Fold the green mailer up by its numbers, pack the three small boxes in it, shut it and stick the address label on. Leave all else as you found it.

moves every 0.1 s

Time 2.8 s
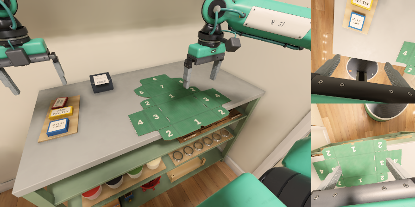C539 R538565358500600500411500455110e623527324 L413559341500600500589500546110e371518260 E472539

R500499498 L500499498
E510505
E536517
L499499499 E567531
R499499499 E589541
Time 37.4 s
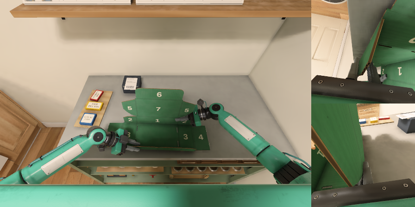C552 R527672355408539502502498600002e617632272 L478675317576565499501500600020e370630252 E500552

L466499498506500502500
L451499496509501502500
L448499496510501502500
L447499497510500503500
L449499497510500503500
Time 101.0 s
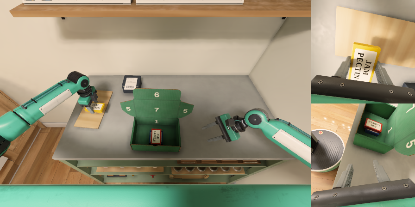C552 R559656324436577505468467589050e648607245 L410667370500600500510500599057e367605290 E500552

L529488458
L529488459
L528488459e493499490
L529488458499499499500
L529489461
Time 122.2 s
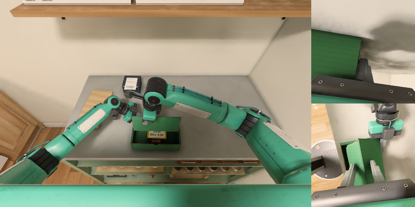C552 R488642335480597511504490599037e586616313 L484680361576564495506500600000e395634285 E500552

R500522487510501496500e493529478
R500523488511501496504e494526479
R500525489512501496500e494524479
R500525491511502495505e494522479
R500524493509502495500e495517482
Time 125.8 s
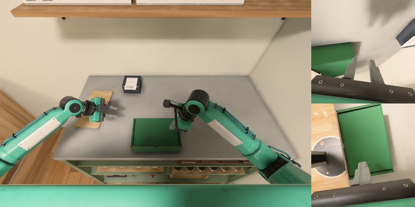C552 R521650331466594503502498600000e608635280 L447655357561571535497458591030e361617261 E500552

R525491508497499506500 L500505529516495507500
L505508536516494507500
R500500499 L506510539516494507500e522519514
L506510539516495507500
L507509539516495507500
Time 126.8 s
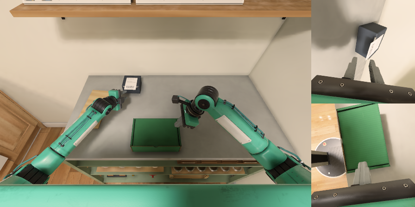C552 R524648332462593501501499600000e612633278 L452666399532546582501413549030e389638271 E500552

L505505522510496504500
L502502506
hold
hold
L504502511
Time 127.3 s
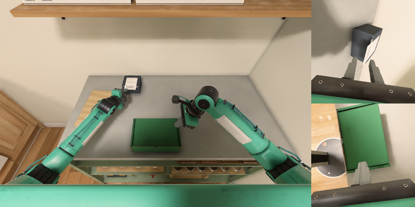C552 R524648332462593501501499600000e612633278 L453667404529542586502410544030e396641273 E500552

L508505522
L510506526
L509505524
L505502514
hold
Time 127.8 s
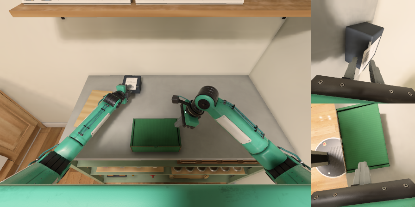C552 R524648332462593501501500600000e612633278 L457669415529542586502410544030e404639282 E500552

hold
L499499498500500500470
hold
hold
hold
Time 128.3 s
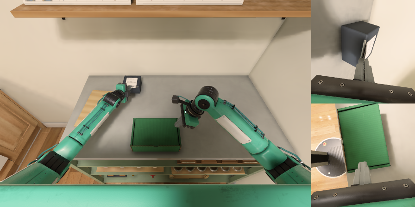C552 R524648332462593501501499600000e612633279 L457667416530540587502409541000e403639284 E500552

L500511497
L499509493
L499507488
L499505483
L499502480
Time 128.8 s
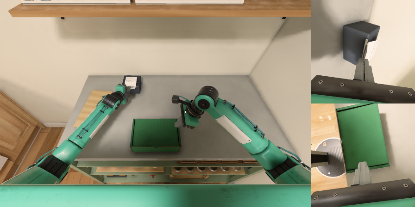C552 R524648332462593501501500600000e612633277 L457666412529540587502409541000e403640279 E500552

L499500481e491500493
L499497483
L499482478
L499470468
L499465462499502500500
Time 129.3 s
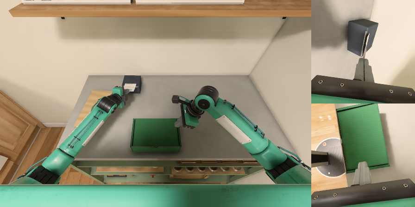C552 R524648332462593501501500600000e612633278 L456658398530543585502410544000e397642271 E500552

L501469463500505500500e473491485
L505478466500510500500
L508487468500514500500
L509491469500517500500
L510493468500518500500
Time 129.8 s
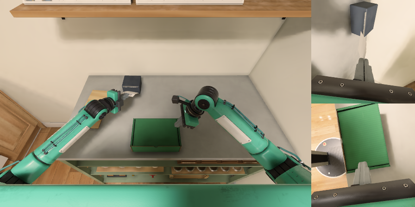C552 R524649332462593501501500600000e612633278 L460649381548543576513410543000e379634265 E500552

L510493467500519500500
L511493468500519500500
L511493468500519500500e466455515
L511494468500519500500e470453517
L510493468500519501500e475453518
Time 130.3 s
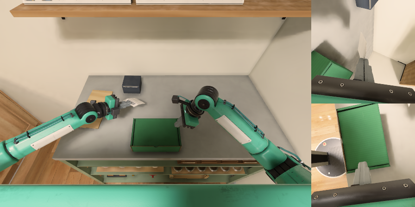C552 R524648332462593501501499600000e612633278 L466646363571544555527411536000e360612270 E500552

L509493468500518501500
L509493468500518500500
L510493468500518500500
L511492468500519500500
L511493468500519500500
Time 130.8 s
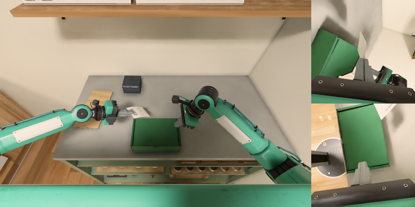C552 R524648332462593501501499600000e612633278 L470643346585544528538411525000e354599273 E500552

L512495472500518500500
L515497475499518501500
L519499480499518501500
L523501486500518500500
L527504491500518500500
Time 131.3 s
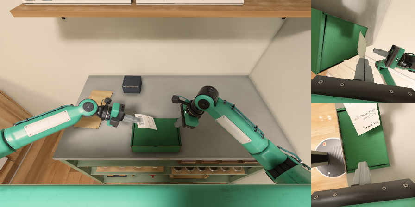C552 R524648332462593501501499600000e612633278 L480643335589545497545411512000e359604278 E500552

L529507496500518501500
L532508497500518501500
L531507498500517500500
L519504499500510500500
hold
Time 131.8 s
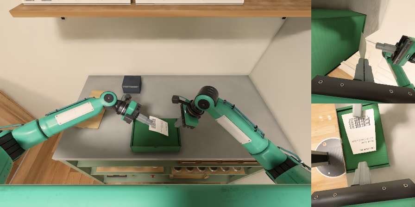C552 R524649332462593501501500600000e612633278 L493646334585545473547412500000e374612291 E500552

hold
hold
hold
hold
L501500500
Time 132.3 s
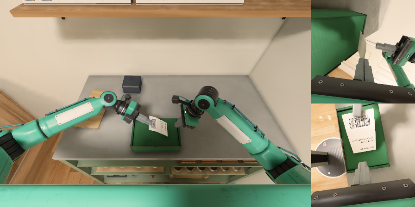C552 R524648332462593501501500600000e612633278 L493646334585545474547412500000e374612292 E500552

hold
L500500499
hold
hold
hold
R491505501 L501506499
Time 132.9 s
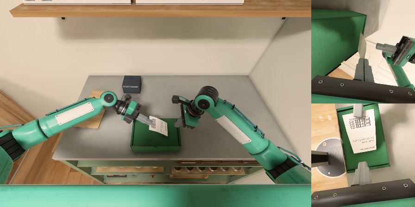C552 R524649332462593501501499600000e612633278 L494647335585545474547412500000e375612292 E500552

R481510502 L502513499e505503502
R477512503 L502516499
R477511503 L501516500500500501500
R478512501 L498515499500500504500
R480513500 L494513499500500507500
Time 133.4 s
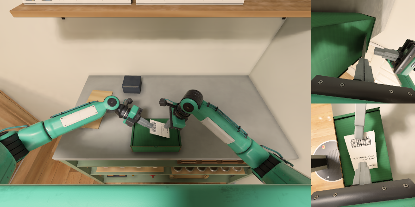C552 R512656334463593501501500600000e603637281 L493656335583549474550414500000e377614292 E500552

R480514499e485505504 L493513499500500509500
R479513499e485505505 L493514498500500510500
R480513499e484505503 L494514499501500512500
R481514499e484505502 L496514499501500512500
R488518499 L498508499500500508500
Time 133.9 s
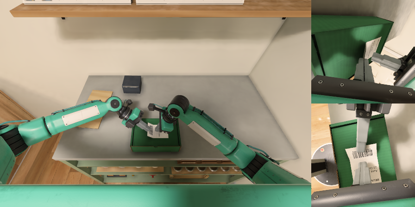C552 R501664334463593501501500600000e594640282 L490663335572564474566425500000e377610296 E500552

R498520499
R512513499 L500501499
R523507499
R531508500
R533508500 L497500500499500501512
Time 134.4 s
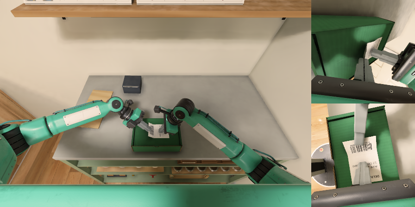C552 R507667334460592501501499600000e599640278 L491664335572564475566425499004e378611297 E500552

R524508500499501497500
hold
L498498500
L498499500
L488495500
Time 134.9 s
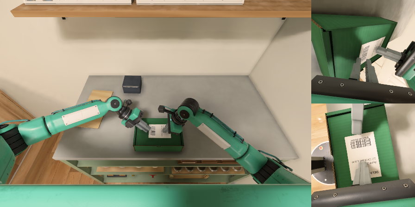C552 R511667334461592501501499600000e603639277 L489664335572564474567426500012e377610296 E500552

L478490499501500501496
L486491499504497505500
L501493499507494508493
L511495499508493509500
L515497500508492509500
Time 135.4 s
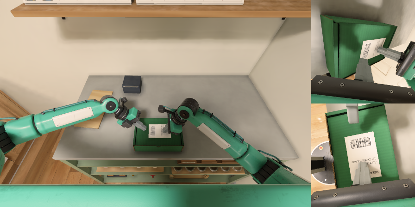C552 R511667335461592501502499600000e602639277 L486660335565575487575434499000e372605296 E500552

L525505500509492509500
L532513500508493508500e524508518
L525518500e521510512
L512519500502498501500e512509503
L495512499
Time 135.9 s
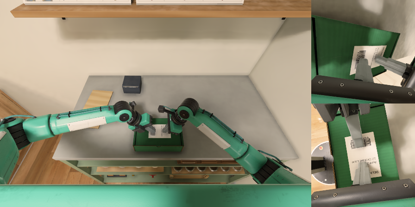C552 R511667335461592501502499600000e602639277 L497667335559580500580441500000e380608301 E500552

L484506498500500501500
L475507499
L472507499
L478507500
hold
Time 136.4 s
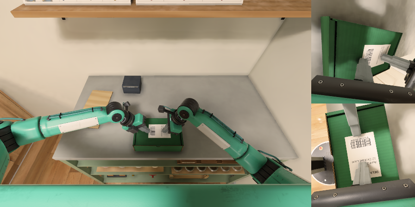C552 R511667335461592502502499600000e602639277 L489667335560580500580440499000e374606298 E500552

hold
hold
R506489498 L491487500
R511472498499500498517e508491511 L486469499499500502518
R518465496 L479464496500500501500
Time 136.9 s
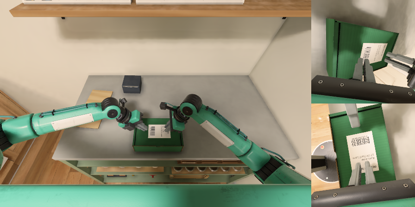C552 R514660334462593501502500600017e604637278 L485658334559581500581441500014e371602296 E500552

R529472491500500499528 L470473492500500501535
R536478489 L465480489
R539482489500500500522 L462483489500500500521
R540484490 L460484491e472475474
R539484491500500500521 L460485491500501500521
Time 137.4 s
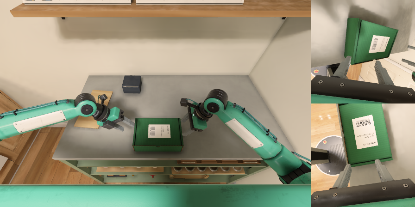C552 R534649329462593501502500600070e620630273 L464648330559581500581441500070e356590284 E500552

R540483491 L459484491
R537485490 L463485491
R522490493 L478491494
R508497497 L493497497
L500500500
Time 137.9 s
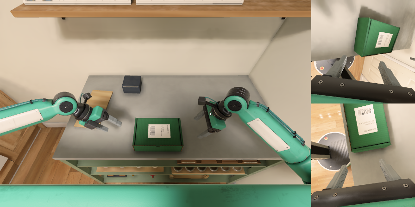C552 R547643326462593501502500600080e631623266 L451643328559581500581441500080e347582273 E500552

R500500501
hold
hold
R501500497 L501499497
L501499497
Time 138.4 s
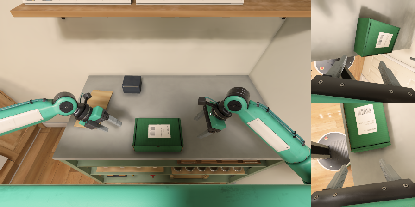C552 R547644326463593501502500600080e631623265 L452643327559581500581441499080e347582273 E500552

hold
hold
hold
hold
hold
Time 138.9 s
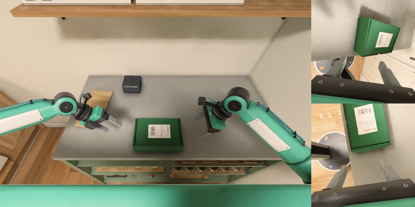C552 R547644326463593501502500600080e631623265 L452643327559581500581441500080e347582272 E500552

hold
hold
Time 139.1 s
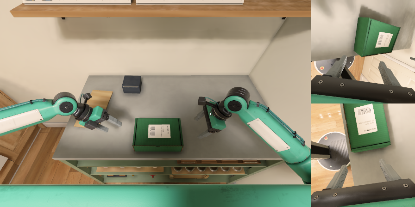C552 R547644326463593501502500600080e631623265 L452643327559581500581441500080e347582272 E500552

hold
hold
hold
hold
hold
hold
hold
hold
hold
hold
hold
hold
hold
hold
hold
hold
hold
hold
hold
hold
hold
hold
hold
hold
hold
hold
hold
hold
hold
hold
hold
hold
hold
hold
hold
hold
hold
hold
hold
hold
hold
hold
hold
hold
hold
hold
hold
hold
L500499499
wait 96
done
